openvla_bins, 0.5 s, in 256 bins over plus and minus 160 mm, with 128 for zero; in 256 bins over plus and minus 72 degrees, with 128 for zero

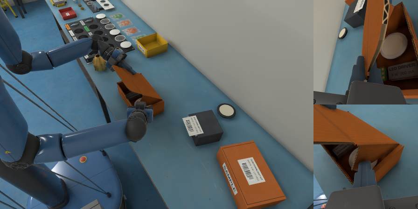R -56 7 863, 6 -31 95, 100 6 -4, 0. L -116 -143 953, 75 66 0, -60 69 42, 8. Base. Camera 1578, 0 -64 -77

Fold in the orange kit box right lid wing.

124 128 76 124 127 127 1 128 129 129 128 128 127 0 128 128 128
